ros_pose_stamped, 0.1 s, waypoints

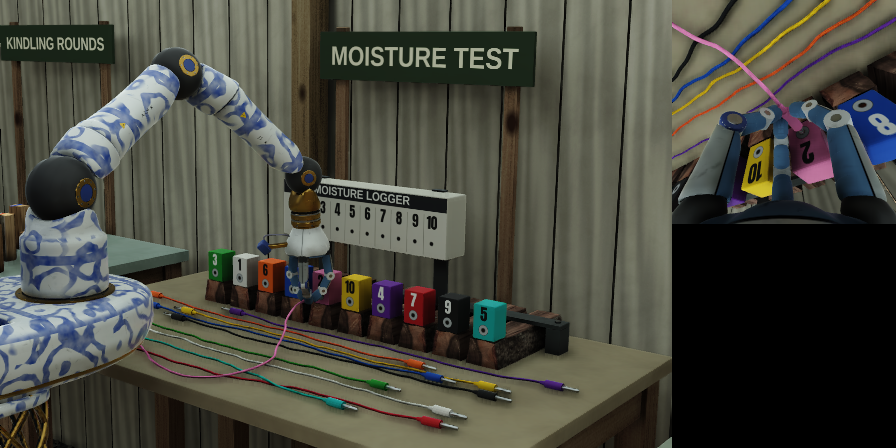R 599 -64 856, 9 0 -100, 88 46 8, 7, tips 0 -11 146, 15 7 146, -8 0 143. Base. Camera -883 -1360 1364, 76 63 -18, 64 -77 1
pose: {position: {x: 0.5987, y: -0.0637, z: 0.8557}, orientation: {x: 0.517, y: 0.855, z: 0.022, w: 0.037}}
gripper: {position: 0.0075}
thumb: {thumb_x: 0.0000, thumb_y: -0.0108, thumb_z: 0.1456}
index: {index_x: 0.0148, index_y: 0.0068, index_z: 0.1462}
middle: {middle_x: -0.0082, middle_y: 0.0001, middle_z: 0.1432}
base: {forward: 0.0000, left: 0.0000, turn_left: 0.000}

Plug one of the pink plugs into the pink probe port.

pose: {position: {x: 0.5984, y: -0.0635, z: 0.8555}, orientation: {x: 0.521, y: 0.851, z: 0.023, w: 0.065}}
gripper: {position: 0.0000}
thumb: {thumb_x: 0.0000, thumb_y: -0.0058, thumb_z: 0.1431}
index: {index_x: 0.0037, index_y: 0.0023, index_z: 0.1412}
middle: {middle_x: -0.0042, middle_y: 0.0016, middle_z: 0.1417}
base: {forward: 0.0001, left: -0.0006, turn_left: 0.000}
